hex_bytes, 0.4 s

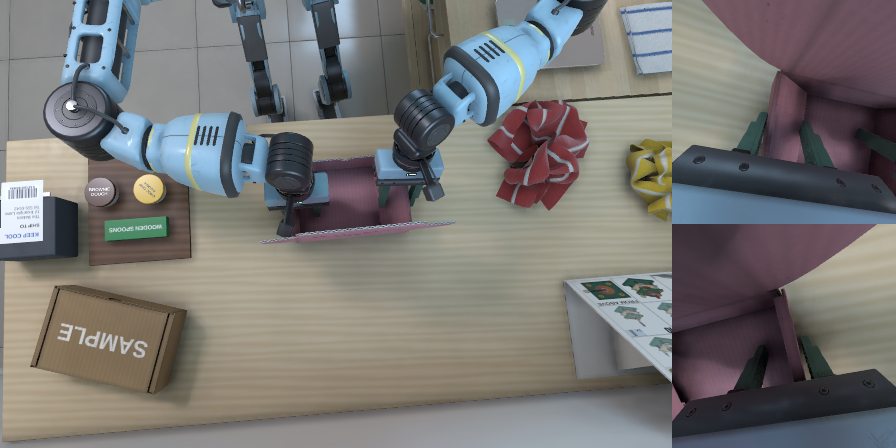R -52 844 129, 4 97 -22, -100 2 -8, 47. L 131 809 148, -7 90 -43, -99 -10 -5, 46. Base. Camera 860, 2 99 12, 100 -2 0

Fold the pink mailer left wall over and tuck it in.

8008008008008008009137FB7828808EBA18827EBD800800800
